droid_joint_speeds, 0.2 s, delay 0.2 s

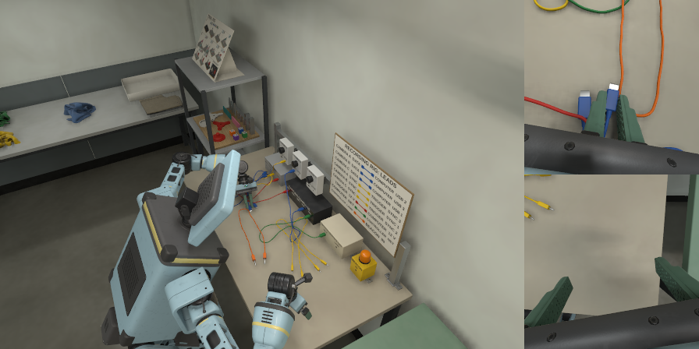R joints 129 92 -72 137 97 -89 31, 385 -371 148, 33 9 -94, 26 -97 0, 110. L joints 124 66 -101 93 130 -71 -84, 500 298 19, -13 -63 -77, -98 19 0, 15. Torso joints 304. Base. Camera 12 -962 1310, 32 71 -63, 89 -44 -4

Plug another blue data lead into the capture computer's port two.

[-0.05, 0.01, -0.04, 0.02, -0.05, 0.05, 0.00, 0.00, 0.32, 0.03, 0.12, 0.27, -0.09, 0.17, 0.90, 1.00, 0.021, 0.000, 0.000, 0.00]
